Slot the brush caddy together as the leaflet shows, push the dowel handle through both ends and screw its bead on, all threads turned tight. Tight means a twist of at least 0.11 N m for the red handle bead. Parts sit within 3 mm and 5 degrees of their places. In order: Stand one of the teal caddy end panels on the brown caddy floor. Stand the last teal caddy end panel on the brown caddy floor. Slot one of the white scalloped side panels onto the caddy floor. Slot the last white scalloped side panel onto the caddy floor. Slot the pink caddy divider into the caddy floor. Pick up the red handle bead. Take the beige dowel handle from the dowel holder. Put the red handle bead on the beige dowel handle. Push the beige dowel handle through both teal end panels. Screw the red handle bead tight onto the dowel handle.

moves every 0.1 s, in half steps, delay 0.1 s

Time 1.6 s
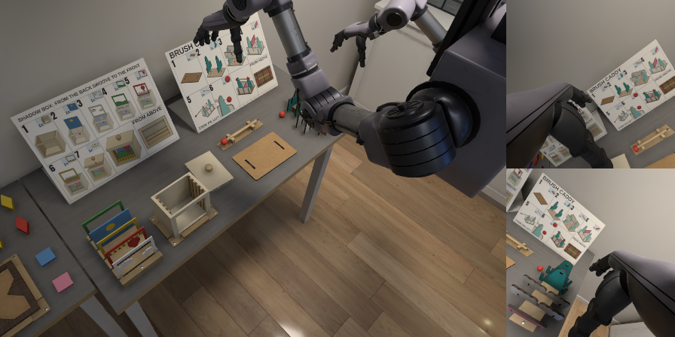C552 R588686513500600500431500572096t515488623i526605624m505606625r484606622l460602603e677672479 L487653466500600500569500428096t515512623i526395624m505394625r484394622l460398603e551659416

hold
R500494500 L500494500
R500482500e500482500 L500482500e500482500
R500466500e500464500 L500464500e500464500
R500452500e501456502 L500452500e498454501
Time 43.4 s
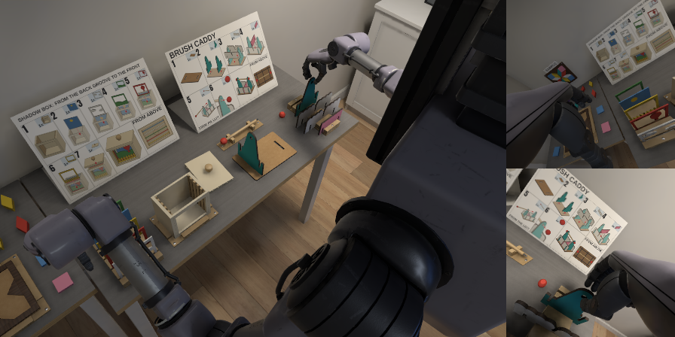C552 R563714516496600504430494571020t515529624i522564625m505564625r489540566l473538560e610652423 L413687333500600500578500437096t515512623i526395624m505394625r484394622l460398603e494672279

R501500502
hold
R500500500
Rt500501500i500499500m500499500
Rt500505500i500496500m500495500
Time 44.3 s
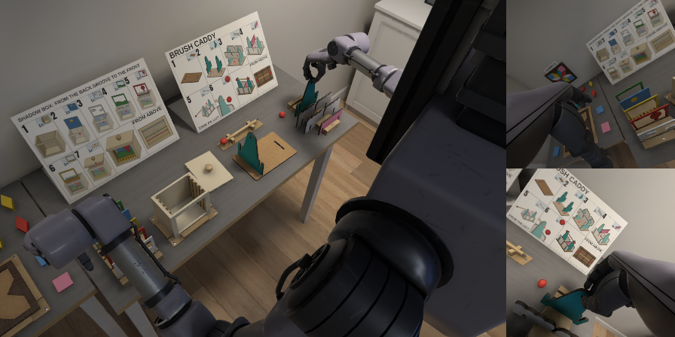C552 R563714516496600504430494571010t515534624i522560625m505559625r489540566l473538560e610652424 L413687333500600500578500437096t515512623i526395624m505394625r484394622l460398603e494672279

Rt500504500i500495500m500495500
Rt500504500i500495500m500495500
Rt500499500i500495500m500500499
Rt501505498i500498499m500497498
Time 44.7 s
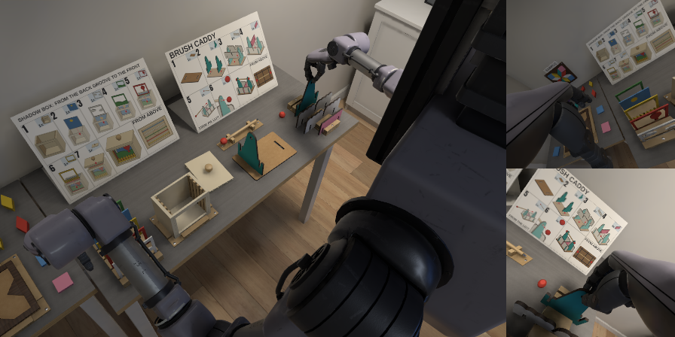C552 R563714516496600504430494571003t515536625i521555626m505554626r489540566l473538560e610652424 L413687333500600500578500437096t515512623i526395624m505394625r484394622l460398603e494672279

Rt502517494i500494497m500492496r500500498l500500498
Rt503528488i499489495m500488494r500500497
R500496500t504530487i499486494m500486493r500500497l500500497
R500478500t504528487r500500497
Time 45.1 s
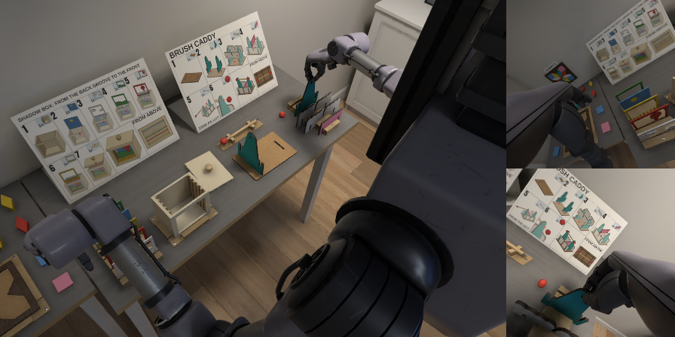C552 R563714516496600504430494571000t514539624i521554625m505554625r489540564l473538558e610652424 L413687333500600500578500437096t515512623i526395624m505394625r484394622l460398603e494672279

R498458501r500500497l500500498
R492438494m500486492r500500497l500500498
R483426484500498500500r500500497l500500498
R474428466501488502500
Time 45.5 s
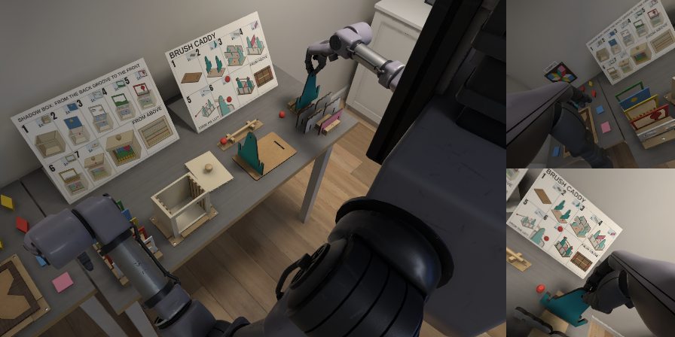C552 R562704515496600504430494571000t514539624i521554625m505554625r489540560l473538555e615651424 L413687333500600500578500437096t515512623i526395624m505394625r484394622l460398603e494672279

R464440452501474504500r500501498l500501498
R468472447500458506500
R475496447500444508500
R479504448502440508500r500501498l500501498
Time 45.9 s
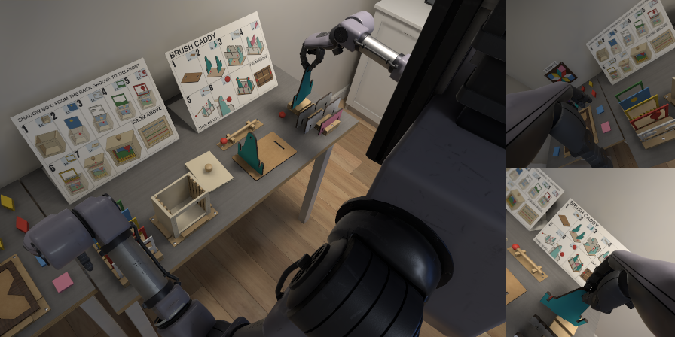C552 R555694505492600504415491552000t515539624i521554625m505554625r488541558l473539553e624647424 L413687333500600500578500437096t515512623i526395624m505394625r484394622l460398603e494672279

R478506450500440508500
R478508450500440508500
R478506450501440510500
R478508450501440510500
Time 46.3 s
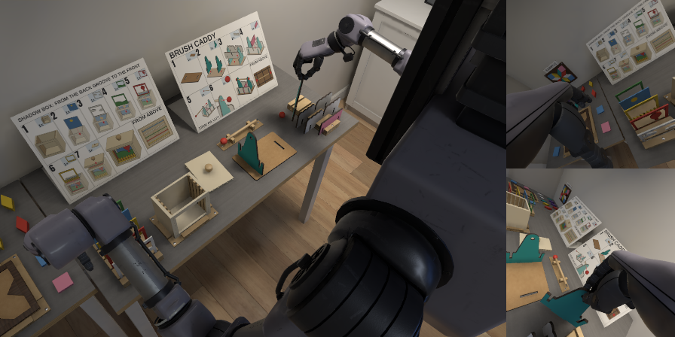C552 R550695493485599500401486509000t515539624i521554625m505554625r488542556l472539551e624645425 L413687333500600500578500437096t515512623i526395624m505394625r484394622l460398603e494672279

R478508450502440508500
R477506448502438508500
R478508450500440508500
R476516453500442508500
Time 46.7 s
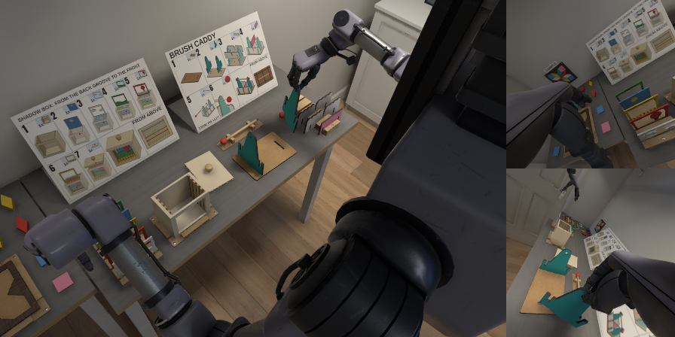C552 R545697482481598495409480464000t515539624i521554625m505554625r488542556l472539551e617647427 L413687333500600500578500437096t515512623i526395624m505394625r484394622l460398603e494672279

R477528455502446508500
R482548468501462504500
R491564484499480502500
R496558493498490501500
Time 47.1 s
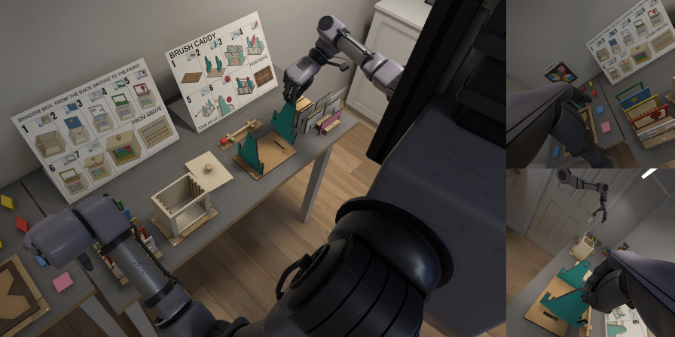C552 R541705473479597489426477437000t515539624i521554625m505554625r488542556l472539551e603650426 L413687333500600500578500437096t515512623i526395624m505394625r484394622l460398603e494672279

R497544497
R499524498502500499500
hold
hold
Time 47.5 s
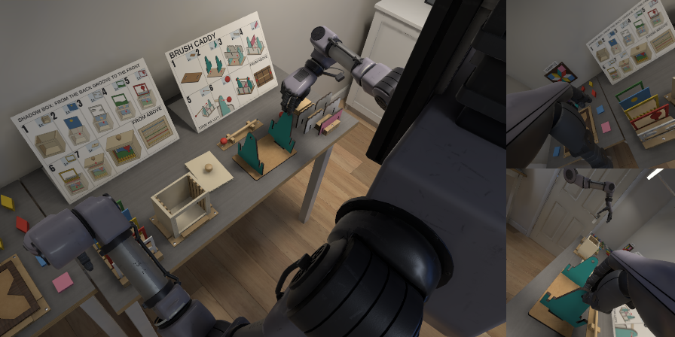C552 R541713473479597488428477435000t515539624i521554625m505554625r488542556l472539551e596651426 L413687333500600500578500437096t515512623i526395624m505394625r484394622l460398603e494672279

R499498502
hold
hold
R500500500500498500500
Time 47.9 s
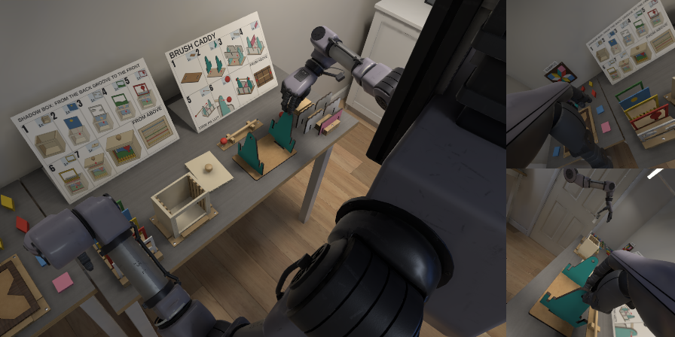C552 R541713473479597488428477435000t515539624i521554625m505554625r488542556l472539551e596651426 L413687333500600500578500437096t515512623i526395624m505394625r484394622l460398603e494672279

R500502500499498502500
R500502500499498502500
R502502499501496502500
R500500500501496502500
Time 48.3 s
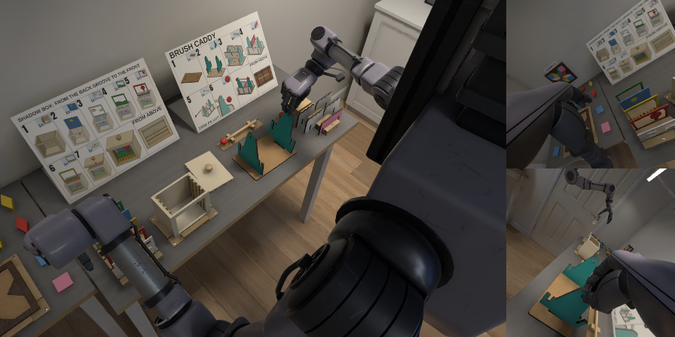C552 R541714473478597487429476434000t515539624i521554625m505554625r488542556l472539551e595650427 L413687333500600500578500437096t515512623i526395624m505394625r484394622l460398603e494672279

Ri499485493r500501500l500501499
R500502500499498502500
R500502500499496502500
R500502500
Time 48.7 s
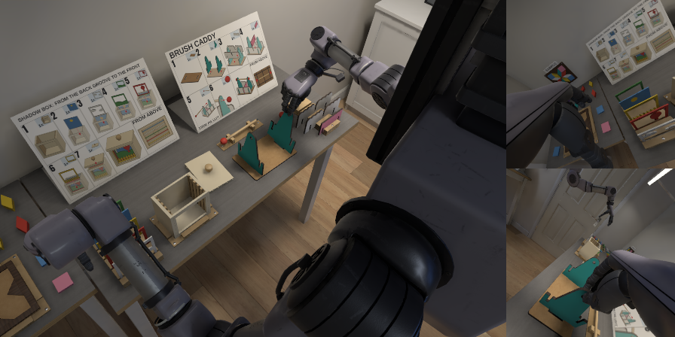C552 R541714473477596487431474432000t514539624i521554625m505554625r488543556l472540551e594649427 L413687333500600500578500437096t515512623i526395624m505394625r484394622l460398603e494672279

R500502500
R500504500
R500506500
R500506500
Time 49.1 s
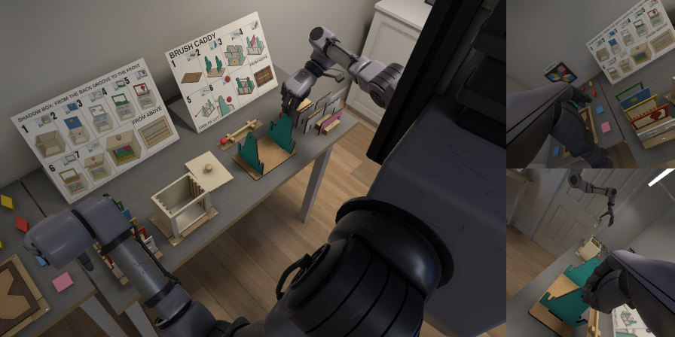C552 R541715473477596486432474432000t514539624i521554625m505554625r488543556l472540550e592649428 L413687333500600500578500437096t515512623i526395624m505394625r484394622l460398603e494672279

R500500500
hold
hold
hold
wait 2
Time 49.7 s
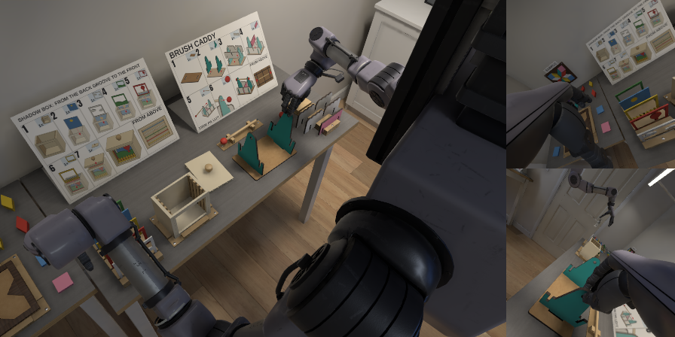C552 R541715473477596486432474432000t514539624i521554625m505554625r488543556l472540550e592649428 L413687333500600500578500437096t515512623i526395624m505394625r484394622l460398603e494672279

R505500503
R509500504
R509502502
R508502498
R503502497
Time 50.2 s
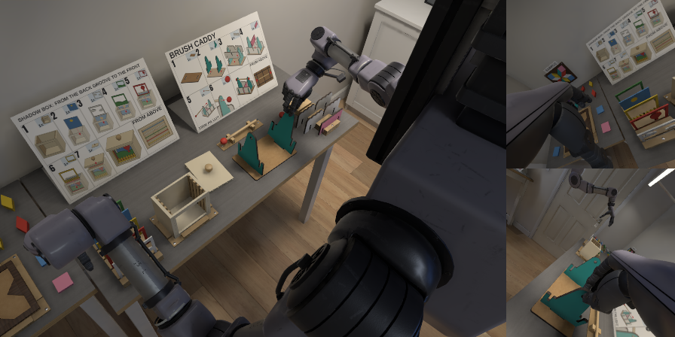C552 R542715473477596486432474432000t515539624i521554625m505553625r488543556l472540550e592648428 L413687333500600500578500437096t515512623i526395624m505394625r484394622l460398603e494672279

R496502495501498498500
R488500493504498493500
R485500492506500490500
R483500492506500490500
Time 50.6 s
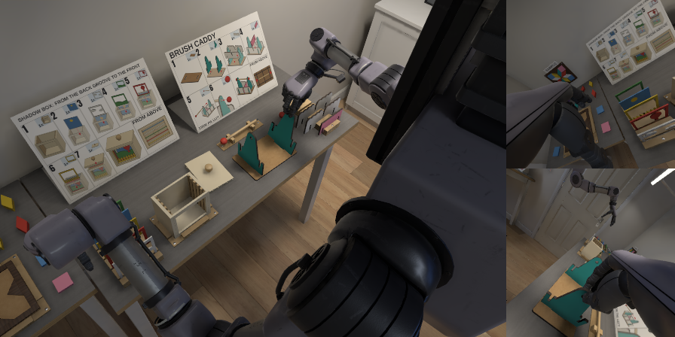C552 R542715472479597487432477431000t515539624i521554625m505553625r488543556l472540550e593650427 L413687333500600500578500437096t515512623i526395624m505394625r484394622l460398603e494672279

R484502494504500491500
R481502493504500491500
R483502492506498490500
R485502492504500491500
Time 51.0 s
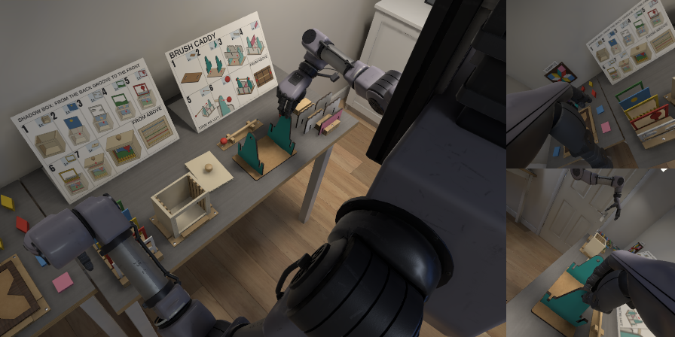C552 R538715471487599491430484430000t515539624i521554625m505553625r488543556l472540550e591652424 L413687333500600500578500437096t515512623i526395624m505394625r484394622l460398603e494672279

R484502494504500493500
R491502496
hold
hold
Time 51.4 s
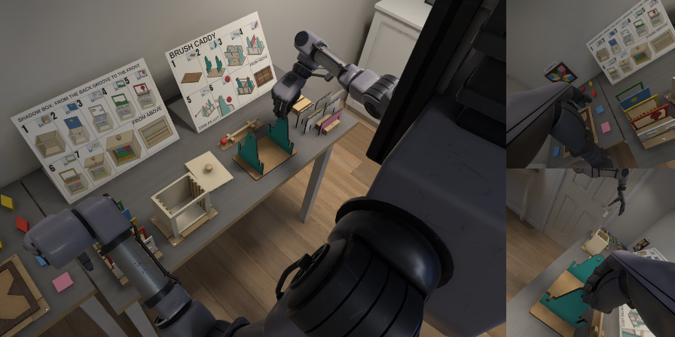C552 R535716470492599494430490429000t515539624i521554625m505553625r488543556l472540550e589654423 L413687333500600500578500437096t515512623i526395624m505394625r484394622l460398603e494672279

hold
Rt503521491i499488495m500490495
R500500500499500498500t501507498i500496499m500496499
R500498500t500499500i500501500m500501500
R499498498500500500500
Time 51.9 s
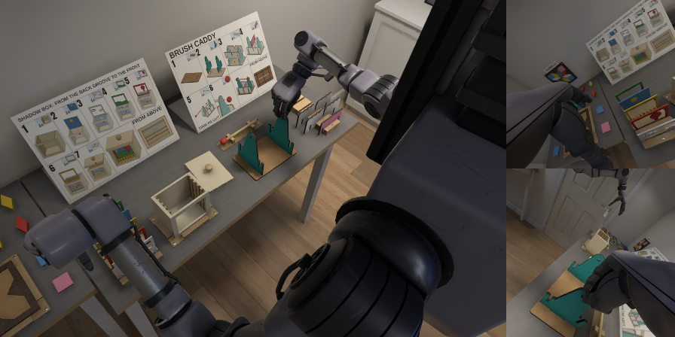C552 R536716470493600494430490429002t515538624i521555625m505554626r488543556l472540550e589654423 L413687333500600500578500437096t515512623i526395624m505394625r484394622l460398603e494672279

R499498498m500501499
R500492500t500500499i500501500
R501474502t500498500i500503500m500503500
R503460503500504500500t500493500i501507500m500508500r500499503l500499502
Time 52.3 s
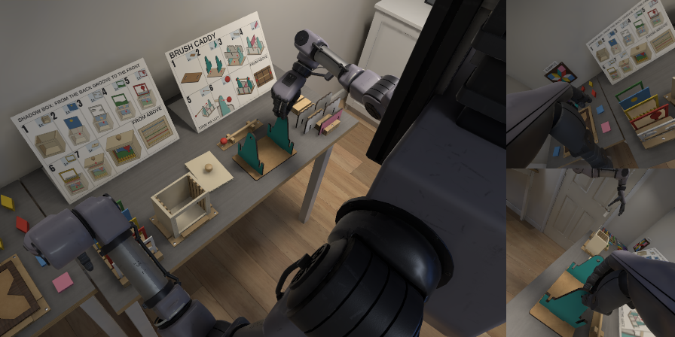C552 R535714469492600494430490429005t515536624i521557625m505556625r488543556l472540550e590654423 L413687333500600500578500437096t515512623i526395624m505394625r484394622l460398603e494672279

R516464518500522500500t500493500i501507500m500508500r500499505l501498505
R531480535500542500500r500499505l501498506
R542496544498556499500r500499505l500498505
R542510546498560499500r500499505l500499504
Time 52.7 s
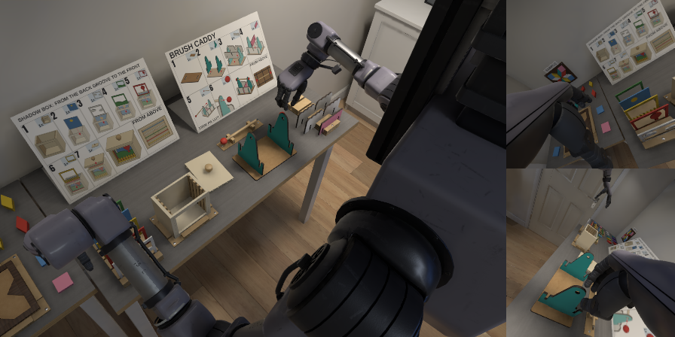C552 R540708475492600496416491446019t515529624i522564625m505564625r488542561l473538556e599654423 L413687333501600500578500437096t515512623i526395624m505394625r484394622l460398603e494672279

R543524548500562500500r500499504
R541532549502562499500
R543538548502564499500
R543538548500562500500
